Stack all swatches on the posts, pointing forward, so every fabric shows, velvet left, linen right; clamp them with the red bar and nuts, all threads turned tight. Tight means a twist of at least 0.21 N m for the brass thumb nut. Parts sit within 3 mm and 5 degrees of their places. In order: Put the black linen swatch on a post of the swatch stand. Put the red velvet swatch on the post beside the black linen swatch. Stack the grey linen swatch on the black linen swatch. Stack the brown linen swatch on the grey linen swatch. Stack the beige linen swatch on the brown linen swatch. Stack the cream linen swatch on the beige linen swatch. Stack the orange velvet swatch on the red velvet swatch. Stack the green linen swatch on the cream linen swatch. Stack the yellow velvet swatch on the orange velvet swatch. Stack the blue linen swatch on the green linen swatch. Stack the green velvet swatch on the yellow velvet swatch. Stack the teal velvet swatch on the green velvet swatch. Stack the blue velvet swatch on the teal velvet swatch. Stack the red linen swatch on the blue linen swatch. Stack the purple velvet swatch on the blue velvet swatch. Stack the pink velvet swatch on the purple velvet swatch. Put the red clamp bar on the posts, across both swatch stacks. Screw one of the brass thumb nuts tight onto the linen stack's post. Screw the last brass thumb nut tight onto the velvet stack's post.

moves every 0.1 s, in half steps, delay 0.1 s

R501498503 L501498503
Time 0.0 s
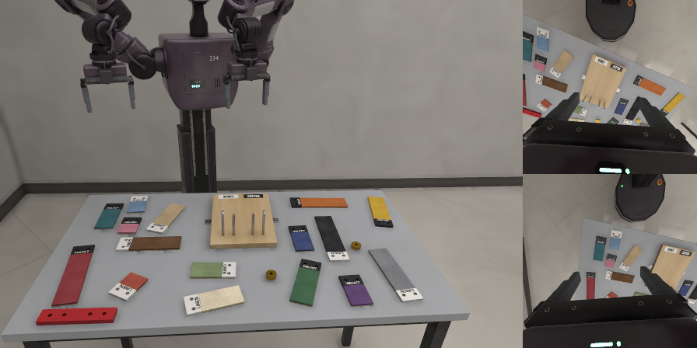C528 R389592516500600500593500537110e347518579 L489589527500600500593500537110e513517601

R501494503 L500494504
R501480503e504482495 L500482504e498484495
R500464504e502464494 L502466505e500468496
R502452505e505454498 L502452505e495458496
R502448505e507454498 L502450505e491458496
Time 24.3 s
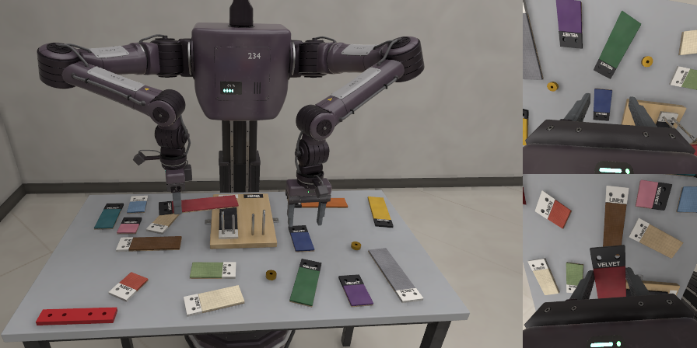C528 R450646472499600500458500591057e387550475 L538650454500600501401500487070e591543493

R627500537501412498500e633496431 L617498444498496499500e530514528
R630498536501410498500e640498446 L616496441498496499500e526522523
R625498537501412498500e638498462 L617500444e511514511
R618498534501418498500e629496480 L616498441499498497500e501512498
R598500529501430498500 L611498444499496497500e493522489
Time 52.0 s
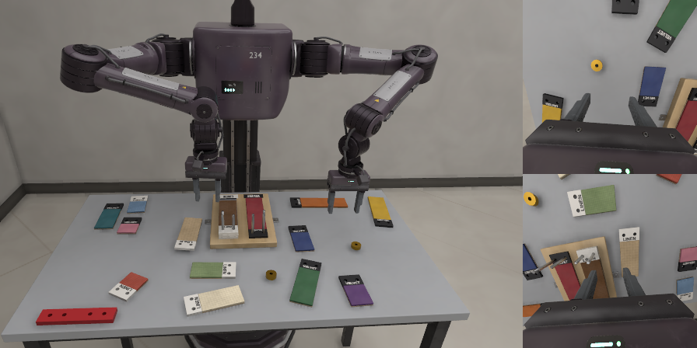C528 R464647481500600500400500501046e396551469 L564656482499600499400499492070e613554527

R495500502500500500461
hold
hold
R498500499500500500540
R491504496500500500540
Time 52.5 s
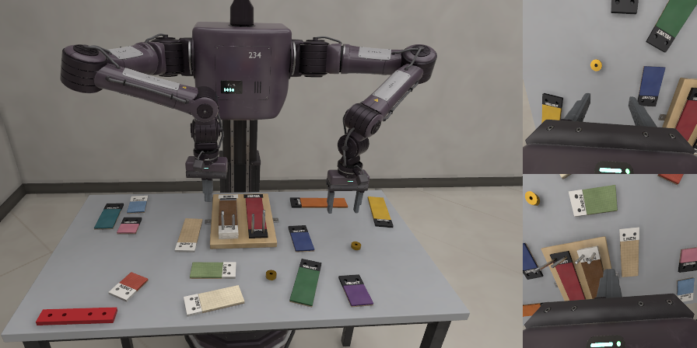C528 R463647480500600500400500501000e396551469 L564655482500600499400500492070e613554527

R475514486500500500540
R461524474498500499540
R450536464499500497540
R443546459500500500540
R448550463500500500527
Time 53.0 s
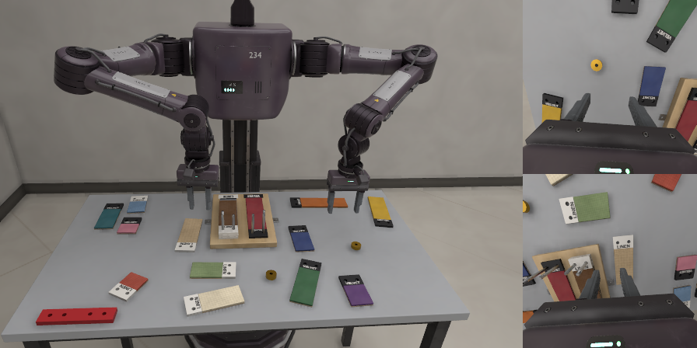C528 R455653474500600500400500501050e386554475 L564655483500600499400500492070e613554527

R460548470
R473538481
R486528492
R494516498
R499508502
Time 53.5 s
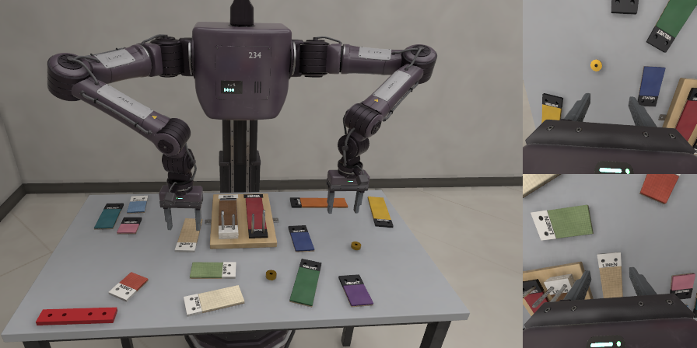C528 R446664467500600500400500501070e383559477 L564655482500600499400500492070e613554527

hold
hold
hold
R499504502
R501514503
R502530505e514512490
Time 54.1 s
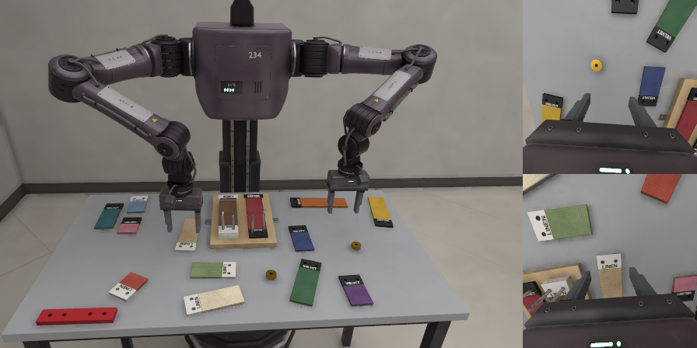C528 R447666468500600500400500501070e383560477 L564655482500600499400500492070e613554527

R500544504e517518489
R499550502
R499548502
R499536502
R499520502
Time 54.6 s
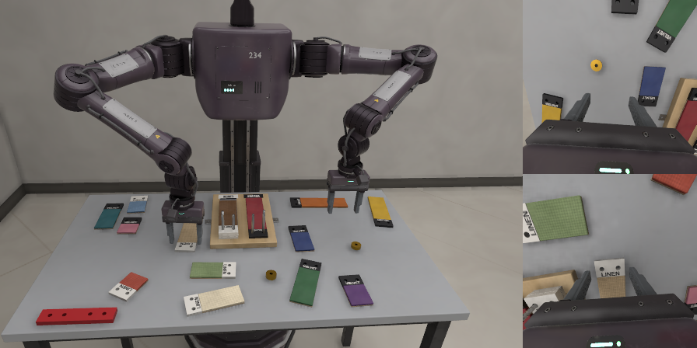C528 R447678468500600500400500501070e387566475 L564655482500600499400500492070e613554527

R499508502
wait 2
R499498502500500500460
R499498502500500500460
R499498502498500499460
hold
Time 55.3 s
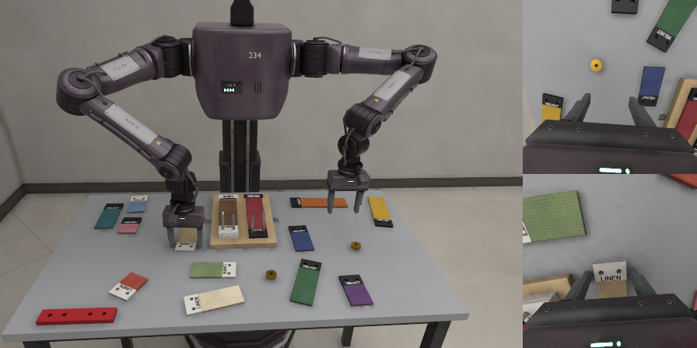C528 R447680468500600500400500501070e387566475 L564655482500600499400500492070e613554527

hold
R497500501500500500460
R497498501500500500490
R499490502500500500490
R499476502500500500490
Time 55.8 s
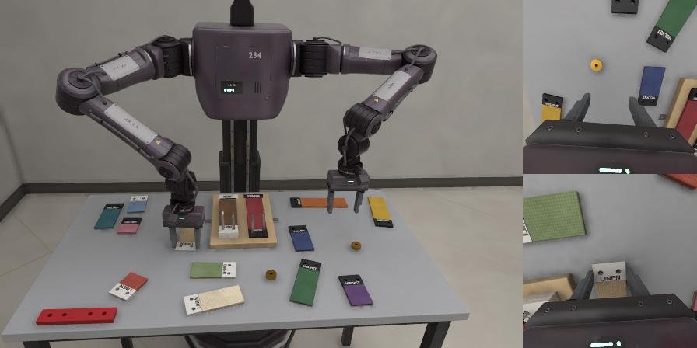C528 R447679468500600500400500501057e387566475 L564655482500600499400500492070e613554527

R503446503
R509416505500498500500
R524394511e502446494
R541390516502496501500e521444484 Le498496495
R562406521502494501500e547458471
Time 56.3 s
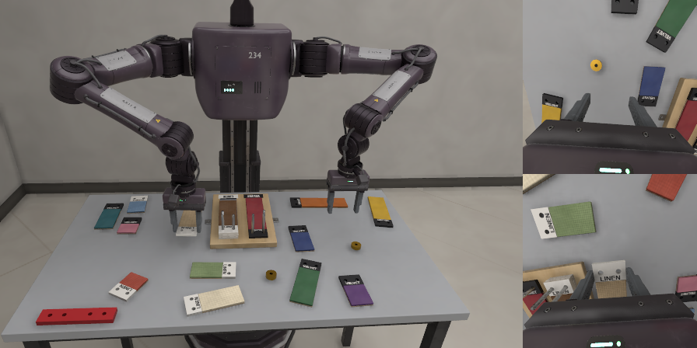C528 R451659469501600499400501500057e386554475 L563655483500600499400500492070e613553527

R577432527502494501500e564472462
R584462527500494500500e582486458
R584486527500492500500e592488460
R567500525500494500500e584480470
R549500518500496500500
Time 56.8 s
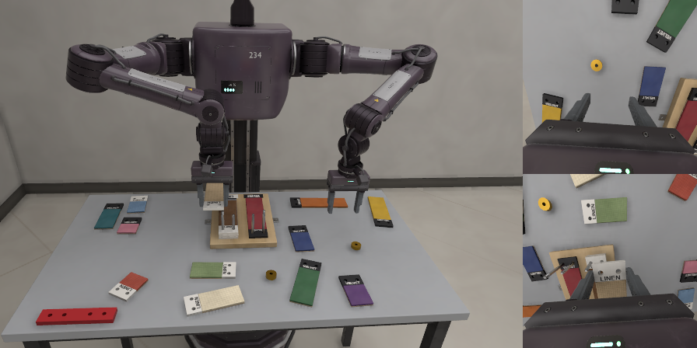C528 R472647476500600500400500493057e407548465 L564656482500600499400500492070e613554527

R527506512
R510512508
R501514503
R499514502
R499508502
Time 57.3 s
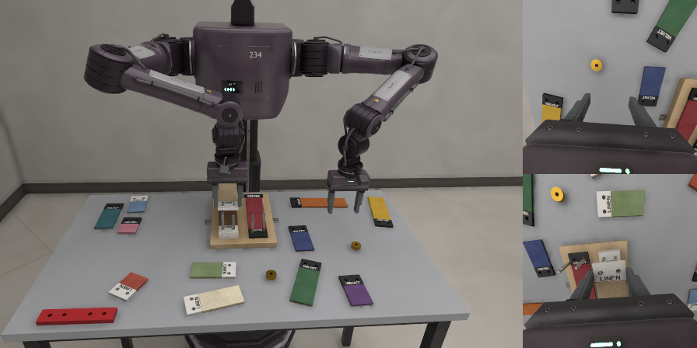C528 R478650478500600500400500492057e413550463 L563655482500600499400500492070e613553527

R499504502
hold
hold
hold
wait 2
R495498502
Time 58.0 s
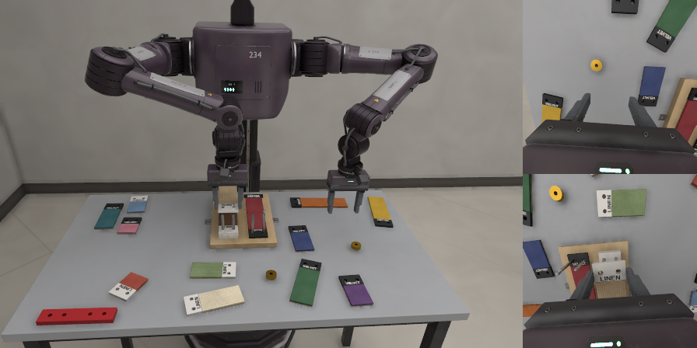C528 R478651478500600500400500492057e413551463 L564655482500600499400500492070e613553527

hold
hold
hold
R499502504
hold
R497504503
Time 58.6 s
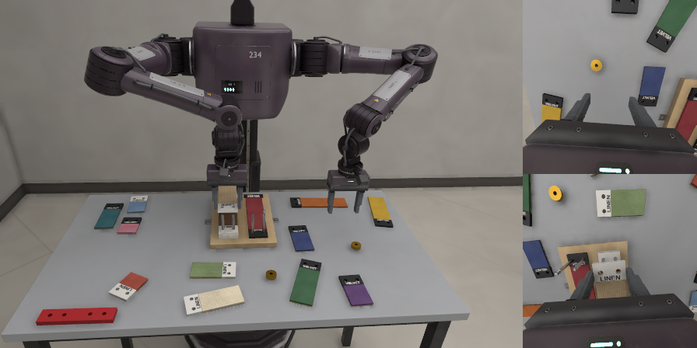C528 R477651478500600500400500492057e413551463 L564655482500600499400500492070e613553527

R497506503
R497510503
R499510502
R499510502
R497512501
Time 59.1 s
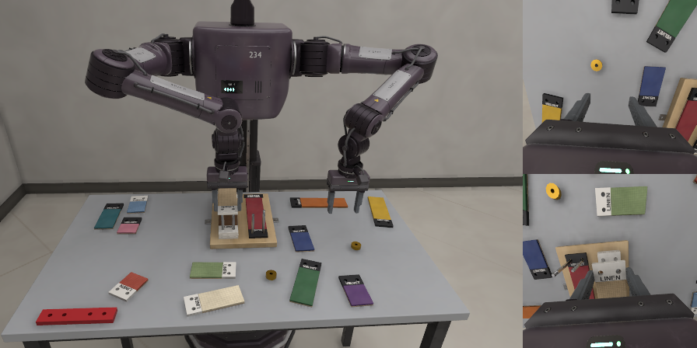C528 R477654478500600500400500492057e413553463 L564655482500600499400500492070e613553527

R497514501
R497514501
R497518501
R497530501
R497540503
